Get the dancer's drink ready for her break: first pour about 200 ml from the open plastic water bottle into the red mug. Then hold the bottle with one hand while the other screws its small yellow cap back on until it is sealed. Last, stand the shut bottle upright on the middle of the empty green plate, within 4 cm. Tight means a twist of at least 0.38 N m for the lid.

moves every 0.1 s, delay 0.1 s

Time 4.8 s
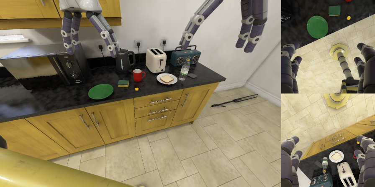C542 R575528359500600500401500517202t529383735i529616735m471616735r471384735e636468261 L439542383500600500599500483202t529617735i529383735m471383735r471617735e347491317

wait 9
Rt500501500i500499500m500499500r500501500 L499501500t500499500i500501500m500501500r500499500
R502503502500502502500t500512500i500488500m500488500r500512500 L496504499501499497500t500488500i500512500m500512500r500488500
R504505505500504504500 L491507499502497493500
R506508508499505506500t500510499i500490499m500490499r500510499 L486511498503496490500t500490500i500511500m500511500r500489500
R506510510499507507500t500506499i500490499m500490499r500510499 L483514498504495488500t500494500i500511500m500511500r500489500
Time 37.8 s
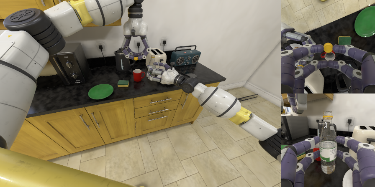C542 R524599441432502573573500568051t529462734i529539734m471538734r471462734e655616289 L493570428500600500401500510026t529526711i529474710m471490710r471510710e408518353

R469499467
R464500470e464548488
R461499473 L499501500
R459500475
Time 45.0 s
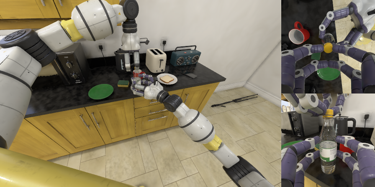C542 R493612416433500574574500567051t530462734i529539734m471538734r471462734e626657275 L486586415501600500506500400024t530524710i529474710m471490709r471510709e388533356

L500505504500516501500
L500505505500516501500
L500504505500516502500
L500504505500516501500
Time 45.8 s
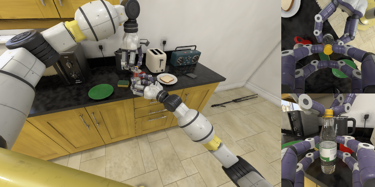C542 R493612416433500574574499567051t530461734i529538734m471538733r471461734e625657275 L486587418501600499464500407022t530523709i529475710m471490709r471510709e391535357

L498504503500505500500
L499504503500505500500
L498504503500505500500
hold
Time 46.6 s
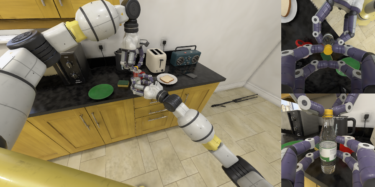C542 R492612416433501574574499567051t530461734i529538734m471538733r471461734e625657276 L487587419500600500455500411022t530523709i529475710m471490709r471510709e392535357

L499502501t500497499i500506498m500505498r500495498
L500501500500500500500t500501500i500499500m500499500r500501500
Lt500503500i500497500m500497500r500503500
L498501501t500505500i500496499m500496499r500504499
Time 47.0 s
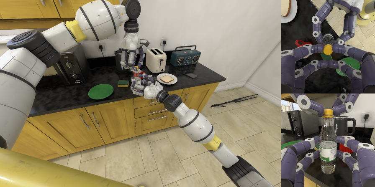C542 R493612416433500574574499567051t530461734i529538734m471538733r471461734e625657275 L487586418500600500455500411025t530524710i529474711m471489710r471511710e392535357

L498500502t500512501i500488501m500483500r500517500
L498499502500500500500i500488502m500481501r500518501
L497499501500495500500t500502501i500496500r500514501e497495498
L497500499500488500500t500496500i500504499e495488496
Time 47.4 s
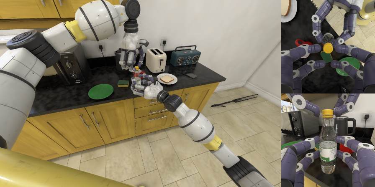C542 R493612415432500574574500568051t530462734i529538734m471538733r471461734e626656275 L486586419500600500455500411047t530536710i529463712m471474710r471525710e391535357

L497500496500479500500i500506499e493483494
L497499494500472500500r500501500e492487495
L498499494500475499500e492494497
L499500496500483499500i500501500
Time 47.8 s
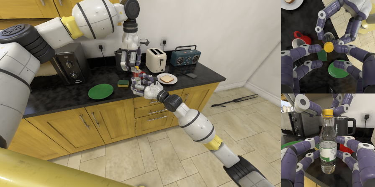C542 R493611415432500573573500568051t530462734i529538734m471538733r471461734e626656275 L485586417499600500483500401039t530532710i529467711m471468711r471531710e389529355

L500501498499491500500
hold
hold
hold
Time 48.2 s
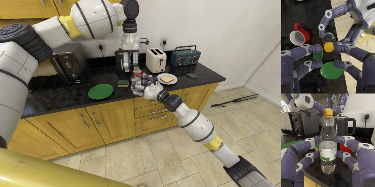C542 R493612415432500573573500568051t530462734i529538734m471538733r471461734e626656275 L485586416500600500501500400038t530532710i529468711m471468711r471532711e388528355

L502500499t499495500i500505500m500505500r500495500
L503500499
L502500499t500496500i500505500m500505500r500495500
Lt500497500i500505500m500505500r500495500
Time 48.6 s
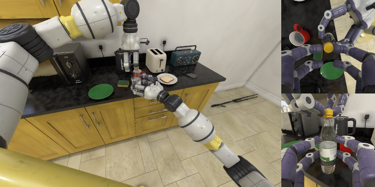C542 R493612415432500573573500568051t530462734i529538734m471538733r471461734e627656275 L485586416500600500500500400031t529528710i529471711m471472711r471528711e389528355

Lt500503500i500501500m500505500r500495500
Li500500499m500505500r500495500
Lm500505500r500495500
Lm500505500r500495500
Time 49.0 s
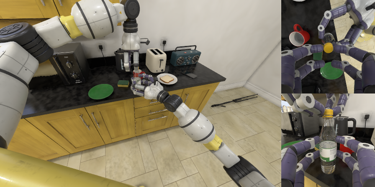C542 R493612415432500573573500568051t530462734i529538734m471538733r471461734e627656275 L485586416500600500500500400031t529529711i529473711m471478711r471522710e389528355

Lm500505500r500495500
Lm500505500r500495500
L500500501500503500500m500505500r500495500
L500500502500506500500m500505500r500495500
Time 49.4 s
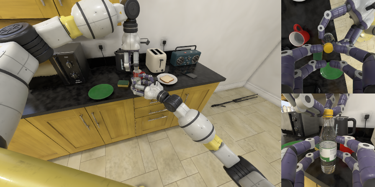C542 R493612415432500573573500568051t530462734i529538734m471538733r471461734e627656275 L485586416500600500500500400032t529530711i529472711m471484711r471516711e389528355

L500501502500508500500m500505500r500495500
Rt500521493m500473492 L500500503501510500500t500495499i500503499m500502499r500498499
L501500503501510500500t500490497i500510496m500508495r500492495
L501500502500510500500t500487494i500516492m500514490r500486490
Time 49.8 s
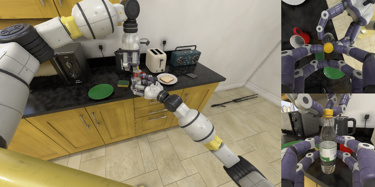C542 R493612415432500573573500568051t530462734i529538734m471538734r471461734e627656275 L485586417500600500488500401031t529529710i529473710m471488711r471512711e389529355

L501500503500510500500t500488494i500518491m500515490r500485490
L501500503500510500500t500487495i500520491m500517491r500483491
L501500503500510500500r500484492
L501500503500510500500
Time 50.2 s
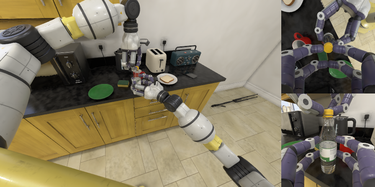C542 R493612415432500574574500568051t530462734i529538734m471538734r471461734e626656275 L486586418500600500473500404025t529525710i529474710m471490708r471510708e390530355

L501501503500510500500t500488494
L501501502500509500500
L500501501500506500500
L500501501
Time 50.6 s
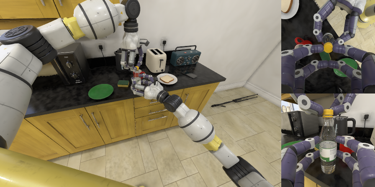C542 R493612415433500574574500567051t530462734i529538734m471538734r471461734e626657275 L486586419500600499460500408025t529525710i529474710m471490709r471510709e391530356

hold
hold
hold
hold
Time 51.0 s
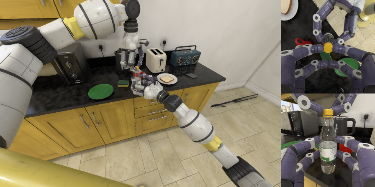C542 R493612415433500574574500567051t530462734i529538734m471538734r471461734e625657275 L486586419500600499458499409025t529525710i529474710m471490709r471510709e391531356

hold
L500501501
hold
hold
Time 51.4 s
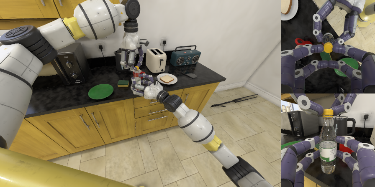C542 R493612415433500574574500567051t530462734i529538734m471538734r471461734e625657275 L486586419500600500458500409025t529525710i529474710m471490709r471510709e391531356

L501501501501505500500
L501501502501509500500
L501501502500510500500
L501501503500510500500
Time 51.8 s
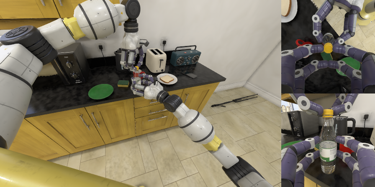C542 R493612416433500574574500567051t530462734i529538734m471538734r471461734e625657275 L487586419500600500453500412025t529525710i529474710m471490709r471510709e391531356

L501501503500510500500
L501501502500509500500
L501501501500506500500
hold
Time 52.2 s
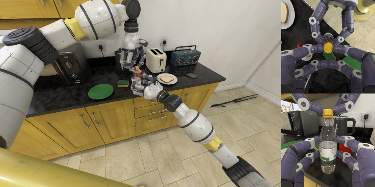C542 R493612416433500574574500567051t530462734i529538734m471538734r471461734e625657275 L487586420500600500442500419025t529525710i529474710m471490709r471510709e392531356

hold
Lt500490495i500515493m500512493r500487493
L500500501t500497498i500505498m500505498r500495498
Lt500501500i500499500m500499500r500501500
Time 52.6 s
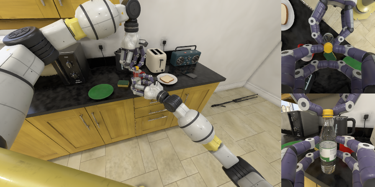C542 R493612415433500574574500567051t530462734i529538734m471538734r471461734e625657275 L487586420500600500441500419025t529525710i529474710m471490709r471510709e392532356

Lt500503500i500497500m500497500r500503500
Lt500505500i500496500m500496499r500504499
Lt500513502i500483511m500478500r500522500
L500500500t500516514i500474524m500466523r500534523
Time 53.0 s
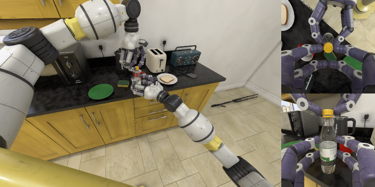C542 R493612415433500574574500567051t530462734i529538734m471538734r471462734e626657275 L487586420500600500440500420032t529529711i529471710m471487709r471513709e392531356

Lt500519523m500473523r500526523
Lt500510518i500493510m500487514r500513514
Li500503502m500494505r500506505
Lt500501502m500495503r500505503
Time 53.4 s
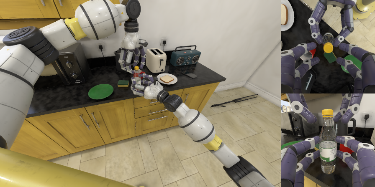C542 R493612415432500574574500568051t530462734i529538734m471538734r471462734e626656275 L487586420500600500440500420079t529551733i529446734m471454732r471545731e392531356

Lt500500499
hold
hold
hold
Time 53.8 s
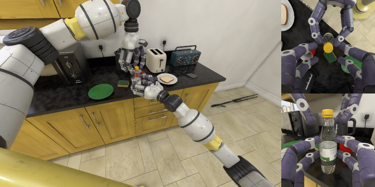C542 R493612415432500574574500568051t530462734i529538734m471538734r471462734e626656275 L487586420500600500440500420075t529550734i529449734m471449734r471550734e392531356

hold
hold
hold
L500499500
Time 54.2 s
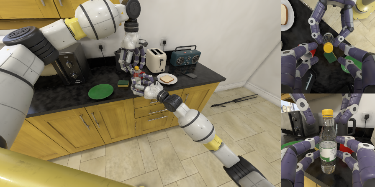C542 R493612415432500574574500568051t530462734i529538734m471538734r471462734e626656275 L487586420500600500440500420075t529550734i529449734m471449734r471550734e392531356

L500494500
L500486500
L500477500
L500469501
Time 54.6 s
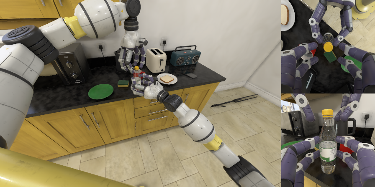C542 R493612415432500574574500568051t530462734i529538734m471538734r471462734e626656275 L487583420500600500440500420075t529550734i529449734m471449734r471550734e393530356

L500460501e512477494
R500503500 L500454500e513471491
R499498500 L499450498e514462487
R497490500 L496448497501499501500e513462486
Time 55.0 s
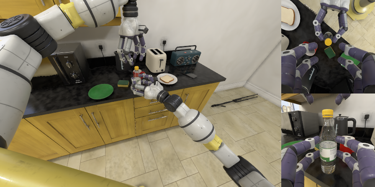C542 R493611415432500574574500568051t530462734i529538734m471538734r471462734e626656275 L487567420501600499440500420075t529550734i529450734m471449734r471550734e397521353

R495479499 L488448491501496501500e503468486
R490471498 L480454484501494501500e489466482
R479471497500499500500 L471463478501491500500e472468480
R466474496500498500500e476493518 L464470473500489500500e461470477
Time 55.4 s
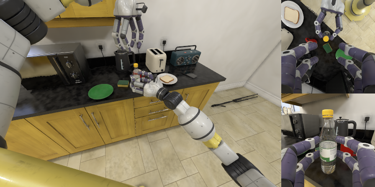C542 R491604415432500573573500568051t530462734i529538734m471538734r471462734e624654278 L482545416500600500444500417075t529550734i529450734m471449734r471550734e398505346

R456482495500498500500e467497517 L459481469499488500500e453479478
R451490494500498500500e461501513 L457488467499488499500e450483476
R449496493500498500500e459504509 L457494467499488499500e450485473
R448497492500498500500e458503507 L457496466498487500500e452489473
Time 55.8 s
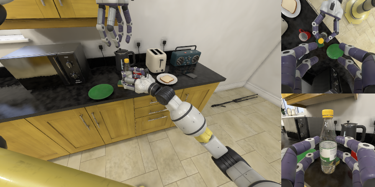C542 R473596413429501571571500571051t530462734i529538734m471538734r471462734e612652286 L466536403500600502459502409075t529550734i529450734m471449734r471550734e378495336

R448499492500498500500e458503505 L458497466497487500500e456488471
R449501493500498501500e459502504 L461498470497489499500e460491472
R450503493500498501500 L467499474497491499500e467498479
R450505493500498500500 L472499479498492500500
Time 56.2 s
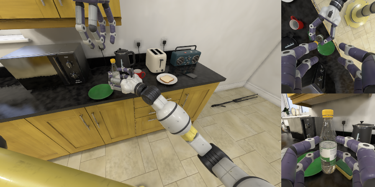C542 R451596410427500568568500573051t530462734i529538734m471538734r471462734e594652290 L448534389500600502477502403075t529550734i529450734m471449734r471550734e358489323

R452506494500498500500 L480500484498494501500
R455508493500498500500 L486500488498496501500
R463510493500498500500 L493501494
R470512495500498500500e481500498 L498501499498499500500
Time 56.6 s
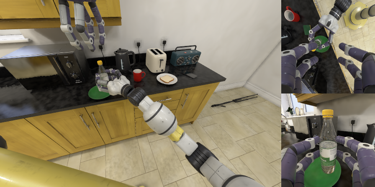C542 R429598407424500565565500576051t530462734i529538734m471538734r471462734e578652290 L438534382500600502487502401075t529550734i529450734m471449734r471550734e348490317

R478510497e487499499
R486507498
R492505498
hold
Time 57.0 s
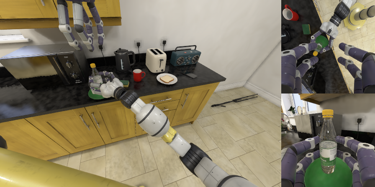C542 R419602406423500564564500577051t530462734i529538734m471538734r471462734e570652290 L438534381500600500488500401075t529550734i529450734m471449734r471550734e347491317

hold
hold
hold
hold
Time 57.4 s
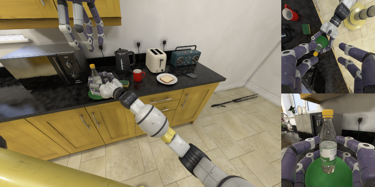C542 R418603406423500564564500577051t530462734i529538734m471538734r471462734e570652289 L438534381500600500488500401075t529550734i529450734m471449734r471550734e347491317

hold
L500499499
hold
hold
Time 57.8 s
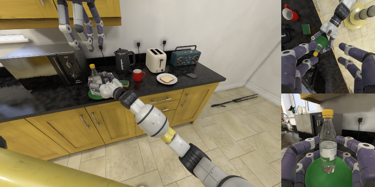C542 R418603406423500564564500577051t530462734i529538734m471538734r471462734e570652289 L438534381500600500488500401075t529550734i529450734m471449734r471550734e347491317

hold
R500506500
R500512500
R500515500
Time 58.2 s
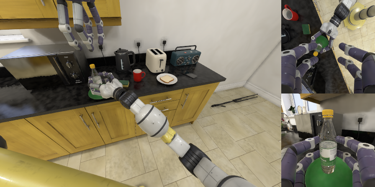C542 R418604406423501564564500577051t530462734i529538734m471538734r471462734e570652289 L438534381500600500488500401075t529550734i529450734m471449734r471550734e347491317

R500513500
R500510500
R500507500
Ri501472491m501473492r501528491
